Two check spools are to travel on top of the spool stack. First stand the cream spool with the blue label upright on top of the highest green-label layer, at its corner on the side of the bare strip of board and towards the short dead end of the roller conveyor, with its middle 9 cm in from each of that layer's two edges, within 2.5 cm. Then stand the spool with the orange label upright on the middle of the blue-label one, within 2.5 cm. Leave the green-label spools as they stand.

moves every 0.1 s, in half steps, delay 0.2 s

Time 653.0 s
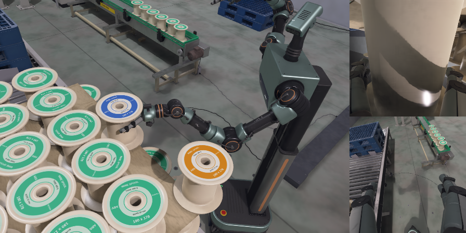C542 R584638661450563559580509559126t500425646i512574647m488574647e678640653 L458691453402507481519500402126t500586639i512415641m488415641e583728461

hold
hold
Lt500498501i500503502m500503502
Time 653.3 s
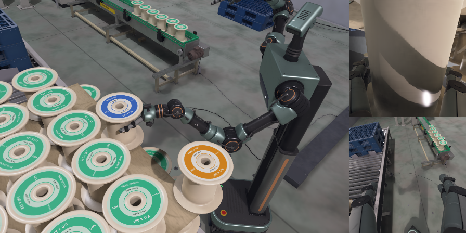C542 R584638661450563559580509559126t500425646i512574647m488574647e678640653 L458691453402507481519500402126t500583641i512419642m488419642e583728461

Lt500498501i500503502m500503502
Lt500497502i500503502m500503502
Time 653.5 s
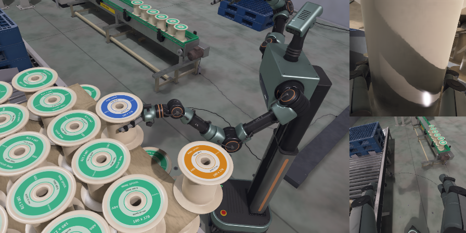C542 R584638661450563559580509559126t500425646i512574647m488574647e678640653 L458691453402507481519500402126t500579643i512423644m488423644e583728461

Lt500496502i500504501m500504501
Lt500495502i500505501m500505501
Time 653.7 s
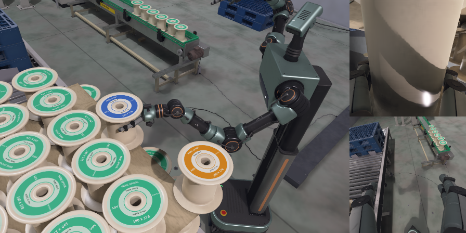C542 R584638661450563559580509559126t500425646i512574647m488574647e678640653 L458691453402507481519500402126t500578644i512424646m488424646e583728461

Lt500495501i500506501m500505501
Lt500501499i500505500m500501500
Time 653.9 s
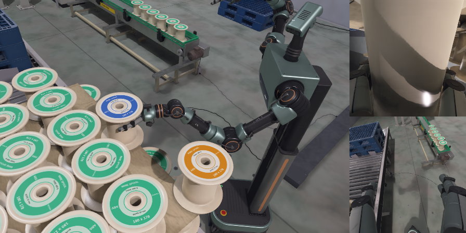C542 R584638661450563559580509559126t500425646i512574647m488574647e678640653 L458691453402507481519500402126t500576645i512427646m488426646e583728461

Lt500498501i500502501m500502501
L504498498t500486505i500509503m500511503
Lt500473507i500517505m500520505
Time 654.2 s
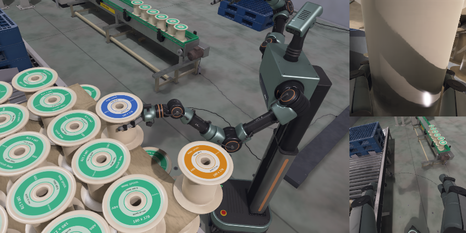C542 R584638661450563559580509559126t500425646i512574647m488574647e678640653 L458691453402507481519500402126t500574645i512431647m488429647e583728461

Lt500468506i500523505m500524505
Lt500471505i500524505
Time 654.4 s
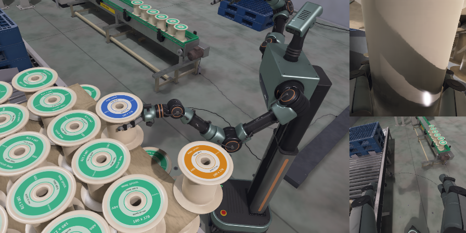C542 R584638661450563559580509559126t500425646i512574647m488574647e678640653 L458691453402507481519500402123t500571646i512431647m488431647e583728461

Lt500472504i500525504m500525504
Li500526504
Lt500473504
hold
L505492499
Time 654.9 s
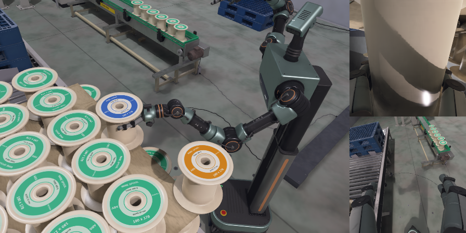C542 R584638661450563559580509559126t500425646i512574647m488574647e678640653 L458691453402507481519500402119t500569647i512432647m488432647e583728461

L509482501502498501500
L517462503502494501500
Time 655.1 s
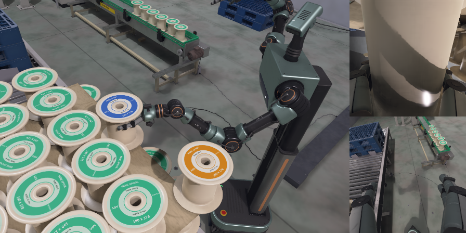C542 R584638661450563559580509559126t500425646i512574647m488574647e678640653 L458691453402507481519500402119t500569647i512432647m488432647e583728461

L525440505499492502500
L533422510499488502500
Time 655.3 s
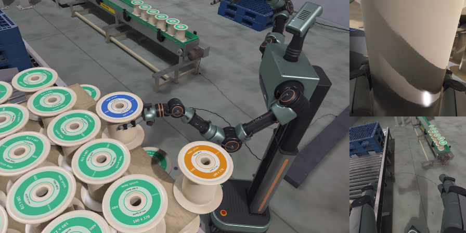C542 R584638661450563559580509559126t500425646i512574647m488574647e678640653 L458689453402508480520500402119t500569647i512432647m488432647e583728461

L540408512500482500500
L535396511500478500500
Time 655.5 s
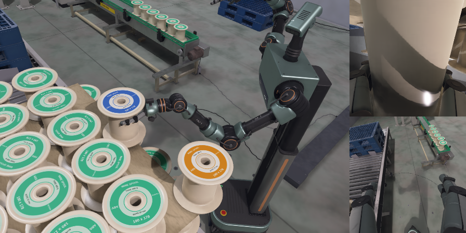C542 R584638661450563559580509559126t500425646i512574647m488574647e678640653 L461683454403507476524500403119t500569647i512432647m488432647e582727463

L524392510500476500500
L514392504502474501500
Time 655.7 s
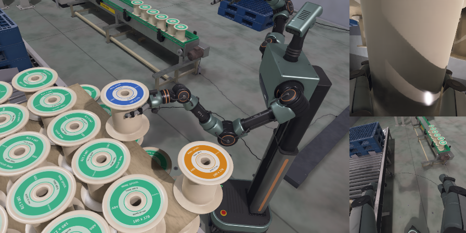C542 R584638661450563559580509559126t500425646i512574647m488574647e678640653 L465673455405507469531500405119t500569647i512432647m488432647e579724468

L505392499502472501500
L505394487500470500500
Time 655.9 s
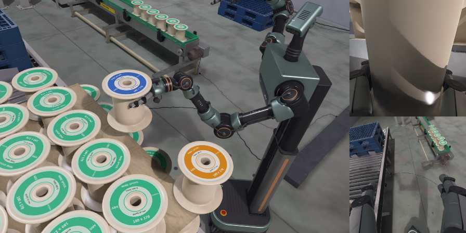C542 R584638661450563559580509559126t500425646i512574647m488574647e678640653 L467661456408507460540500408119t500569647i512432647m488432647e575717474

L510398471500470500500
L515424444499470502500
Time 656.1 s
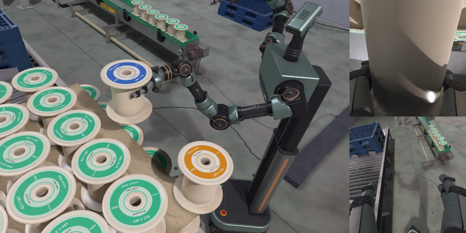C542 R584638661450563559580509559126t500425646i512574647m488574647e678640653 L467649455414507450550500413119t500569647i512432647m488432647e570708478

L518452413499468502500
L518482399500468500500
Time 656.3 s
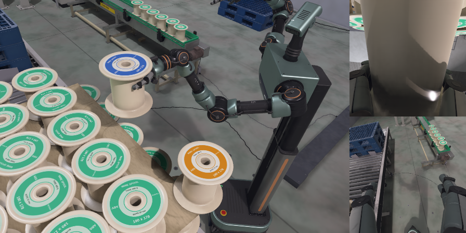C542 R584638662450563559580509559126t500425646i512574647m488574647e678640653 L468639452420507441560500420119t500568647i512432647m488432647e566698480

L518490395502468501500
L518498395500470500500
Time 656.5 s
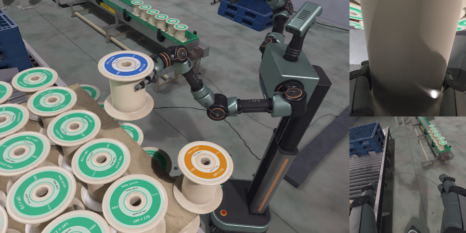C542 R584638662450563559580509559126t500425646i512574647m488574647e678640653 L470635441428507431569500428119t500569647i512432647m488432647e564692477

L519498397500472500500
L519498400500472500500
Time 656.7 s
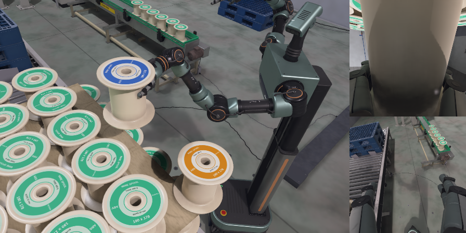C542 R584638661450563559580509559126t500425646i512574647m488574647e678640653 L471635429437507423578500437119t500569647i512432647m488432647e563689472

L520494398500472500500
L521496397500474500500
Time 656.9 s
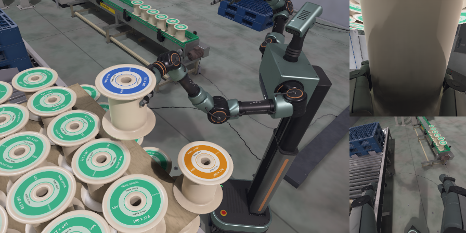C542 R584638661450563559580509559126t500425646i512574647m488574647e678640653 L473636418446507416584500445119t500569647i512432647m488432647e562687467

L521498397500476500500
L521498394500478500500
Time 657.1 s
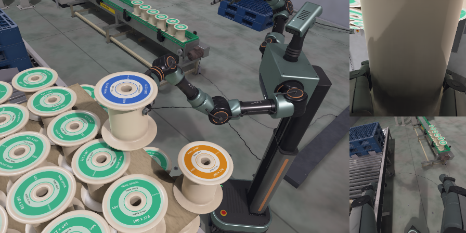C542 R584638661450563559580509559126t500425646i512574647m488574647e678640653 L474635406455507411589500455119t500569647i512432647m488432647e562684462

L520498396500480500500
L521498397500486500500
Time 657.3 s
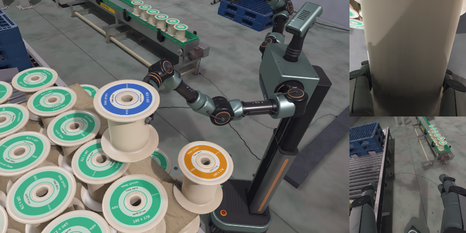C542 R584638661450563559580509559126t500425646i512574647m488574647e678640653 L476636395463507407593499463119t500569647i512432647m488432647e562680457

L522498399501494503500
L524500396
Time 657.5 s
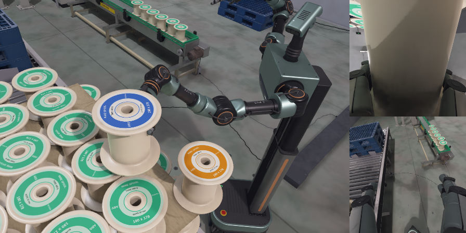C542 R584638661450563559580509559126t500425646i512574647m488574647e678640653 L478636383470507405595499470119t500569647i512432647m488432647e562675452

L522502399500500500500
L522508406
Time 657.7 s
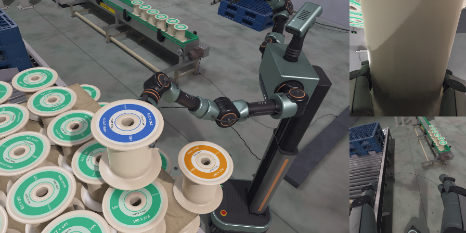C542 R584638661450563559580509559126t500425646i512574647m488574647e678640653 L480636371472507404596501472119t500569647i512432647m488432647e563672446

L518514422
L512518449
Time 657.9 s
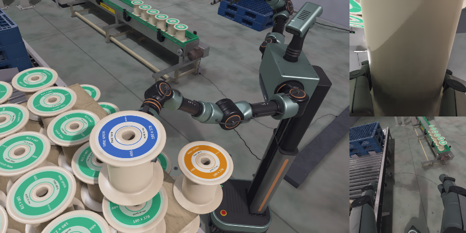C542 R584638661450563559580509559126t500425646i512574647m488574647e678640653 L482637360472507404596500472119t500569647i512432647m488432647e565670440

L510518471
L508510491
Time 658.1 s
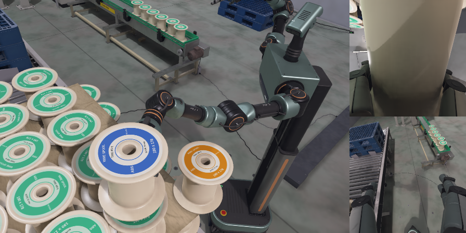C542 R584637660450563559580509559126t500425646i512574647m488574647e678640653 L483641350472507404596500472119t500569647i512432647m488432647e567667435

L506500501
hold
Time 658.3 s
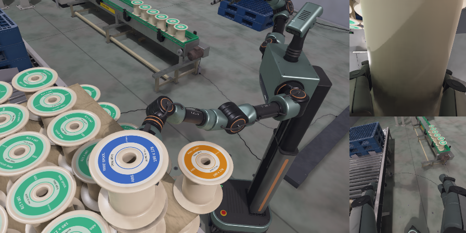C542 R584638660450563559580509559126t500425646i512574647m488574647e678640653 L483642349472507404596500472119t500569647i512432647m488432647e568668434

hold
hold
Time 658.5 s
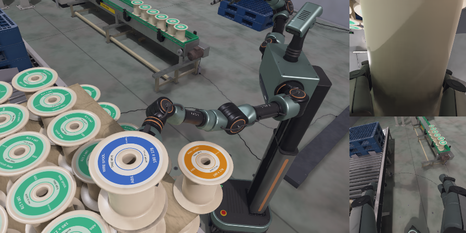C542 R584638661450563559580509559126t500425646i512574647m488574647e678640653 L483643349472507404596500472119t500569647i512432647m488432647e568669434

hold
hold
L509494505
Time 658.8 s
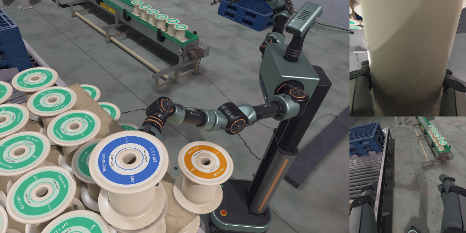C542 R584638661450563559580509559126t500425646i512574647m488574647e678640653 L483643349472507404596500472119t500569647i512432647m488432647e568669434

L509494508
hold
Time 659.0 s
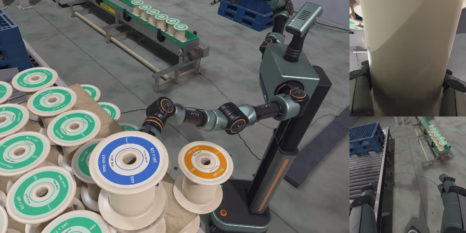C542 R584638661450563559580509559126t500425646i512574647m488574647e678640653 L483643349472507404596500472119t500569647i512432647m488432647e568669434

hold
hold
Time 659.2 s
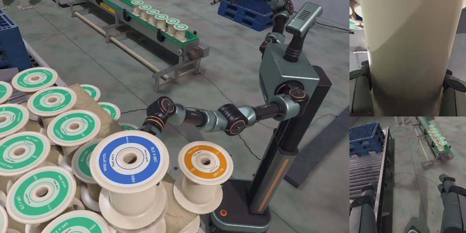C542 R584638661450563559580509559126t500425646i512574647m488574647e678640653 L484643349472507404596500472119t500569647i512432647m488432647e568670434

L506500501
L506506501
L506512501
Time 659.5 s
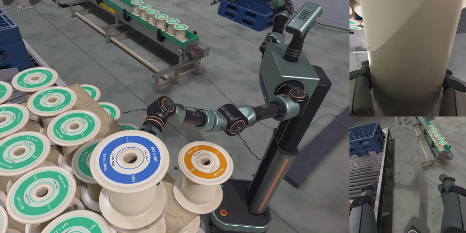C542 R584638661450563559580509559126t500425646i512574647m488574647e678640653 L484643349472507404596500472119t500569647i512432647m488432647e568670434

L505512503
L505506503
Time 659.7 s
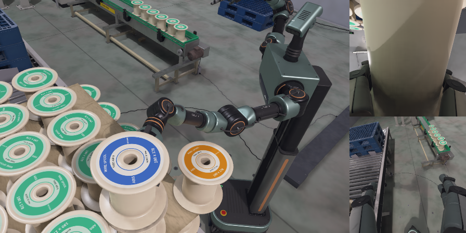C542 R584638661450563559580509559126t500425646i512574647m488574647e678640653 L484644349472507404596500472119t500569647i512432647m488432647e568672433

L506504501
L506500501
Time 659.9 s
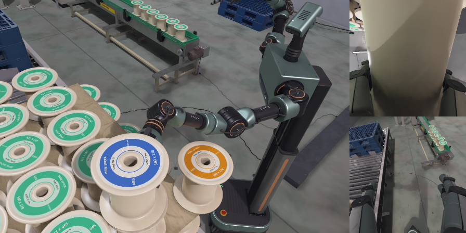C542 R584638661450563559580509559126t500425646i512574647m488574647e678640653 L484646349472507404596500472119t500569647i512432647m488432647e568673433

hold
hold
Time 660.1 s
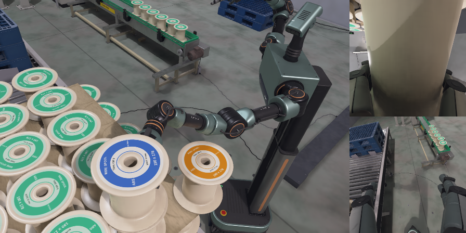C542 R584638661450563559580509559126t500425646i512574647m488574647e678640653 L484646349472507404596500472119t500568647i512432647m488432647e568674433

hold
L504500500t500480504i500519504m500518504
Lt500493502i500506502m500506502
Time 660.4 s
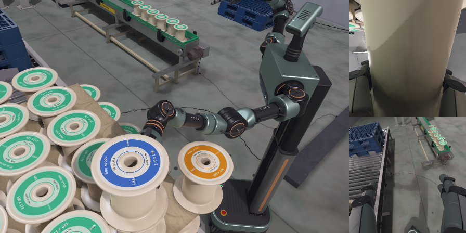C542 R584638661450563559580509559126t500425646i512574647m488574647e678640653 L484646349472507404596500471122t500570646i512431647m488431647e568674433

Lt500501500i500499500m500499500
Lt500502500i500498500m500498500
Lt500502501i500497501m500497501
Lt500503500i500497500m500497500
Lt500512494i500488494m500489494
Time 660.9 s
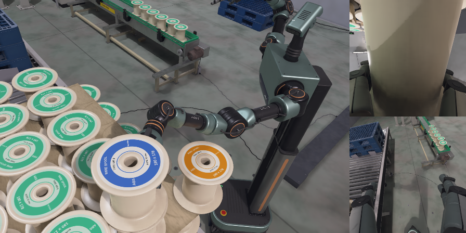C542 R584638661450563559580509559126t500425646i512574647m488574647e678640653 L484646349472507404596500472126t500572646i512429647m488428646e568674433

Lt500522485i500480486m500482488
Li500482488m500482488
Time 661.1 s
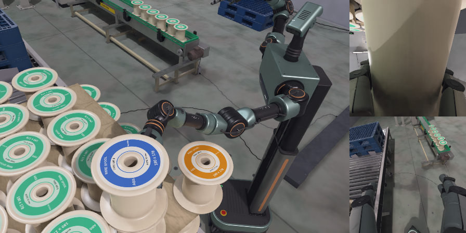C542 R584638661450563559580509559126t500425646i512574647m488574647e678640653 L484646349472507404596500472126t500575646i512426647m488425646e568674433

Lt500510493i500490493m500490493
Lt500501499i500498498
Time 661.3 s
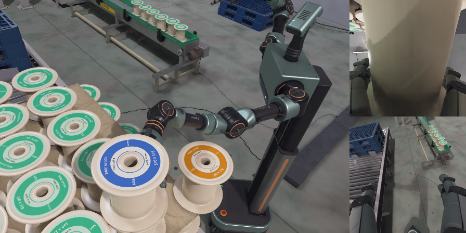C542 R584638661450563559580509559126t500425646i512574647m488574647e678640653 L484647349472507404596500472126t500592635i512411637m488412638e568674433

Lt500498502
L505498503
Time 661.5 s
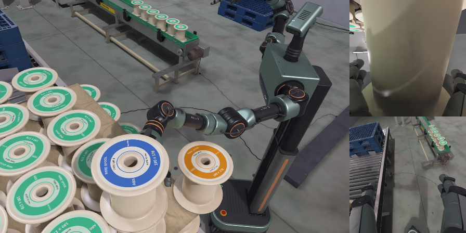C542 R584638661450563559580509559126t500425646i512574647m488574647e678640653 L484647349472507404596500472126t500594633i512408635m488409635e568674433

L508500514498496499500t500499501
L510504527498492499500
